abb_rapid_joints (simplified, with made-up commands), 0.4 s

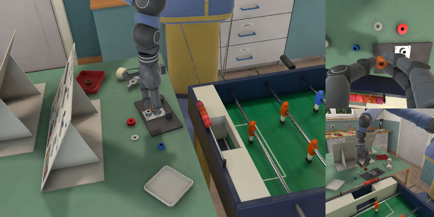R joints 115 27 -124 92 -68 22 -45, 840 -176 877, -1 -1 -100, -95 -30 1, 12, tips 0 -18 176, 15 16 178, -15 19 178. Torso joints 564. Base. Camera 1699 -81 1576, -77 -6 -64, -2 100 -6
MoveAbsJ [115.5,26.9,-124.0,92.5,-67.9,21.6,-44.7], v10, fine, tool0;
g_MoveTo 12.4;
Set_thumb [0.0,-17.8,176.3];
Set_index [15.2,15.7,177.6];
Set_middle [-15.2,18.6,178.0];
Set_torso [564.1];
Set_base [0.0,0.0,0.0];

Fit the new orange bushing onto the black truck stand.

MoveAbsJ [118.4,30.0,-124.6,104.0,-66.6,19.8,-50.2], v200, fine, tool0;
g_MoveTo 0.0;
Set_thumb [0.0,-1.9,170.1];
Set_index [15.2,4.4,173.3];
Set_middle [-15.2,6.2,173.6];
Set_torso [563.2];
Set_base [0.1,0.2,0.0];
